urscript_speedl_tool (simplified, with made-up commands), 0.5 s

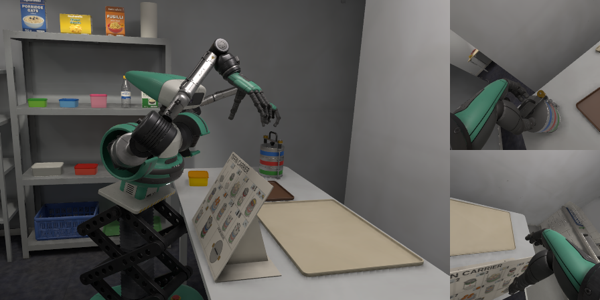R 79 142 1129, 0 100 0, 92 0 -39, 96, tips 15 -12 123, 21 106 124, 4 106 125, -13 107 122, -28 104 102. L 241 272 1926, 1 100 0, -99 1 -14, 46, tips 15 -17 125, 23 -77 126, 6 -78 126, -10 -41 64, -21 -39 60. Base. Camera 1312, 1 21 98, 100 -3 0

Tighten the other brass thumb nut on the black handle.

right: speedl(in_tool([0.000, 0.000, 0.000, 0.00, 0.00, 0.00]), a=5)
right: rq_move(0)
right: set_thumb([0.000, 0.000, 0.000])
right: set_index([0.000, 0.000, 0.000])
right: set_middle([0.000, 0.000, 0.000])
right: set_ring([0.000, 0.000, 0.000])
right: set_little([0.000, 0.000, 0.000])
left: speedl(in_tool([-0.108, 0.211, -0.033, 0.00, 0.00, 0.83]), a=5)
left: rq_move(117)
left: set_thumb([0.000, 0.000, 0.000])
left: set_index([0.000, 0.000, 0.000])
left: set_middle([0.000, 0.000, 0.000])
left: set_ring([0.000, 0.000, 0.002])
left: set_little([0.000, 0.000, 0.000])
set_base([0.000, 0.000, 0.000])
